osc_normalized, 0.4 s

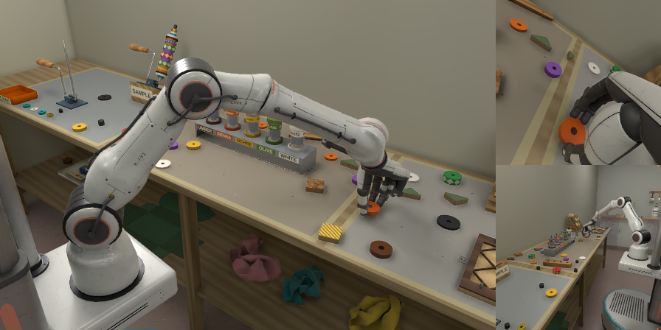R 698 -333 830, 0 0 -100, 100 -1 0, 45, tips 21 32 176, 34 99 178, 9 99 178, -14 59 81, -31 59 73. Base. Camera -250 -747 1518, 63 59 -50, 69 -73 1

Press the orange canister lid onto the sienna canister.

[-0.061, 0.312, 0.370, 0.002, 0.001, 0.037, 0.79, 0.002, 0.024, 0.001, 0.004, -0.025, 0.001, 0.000, -0.020, 0.002, -0.005, 0.016, -0.012, 0.000, 0.000, 0.000, 0.000, 0.000, 0.000]
